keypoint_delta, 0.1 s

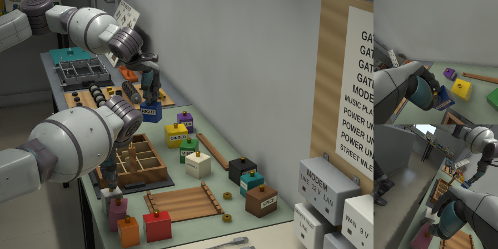R -219 722 1311, 0 100 2, -26 -2 97, 31, tips 22 32 153, 33 84 154, 10 83 155. L -142 676 1787, 0 100 1, -33 1 -94, 6, tips 22 -45 153, 34 -72 155, 9 -71 155. Base. Camera 1708, -1 40 92, 100 2 0

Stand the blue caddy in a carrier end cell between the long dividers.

R511499488501498492498500501t500500500i500501501m500500500 L489493445498501505501501489t500495499i499502499m500502499 B500500500
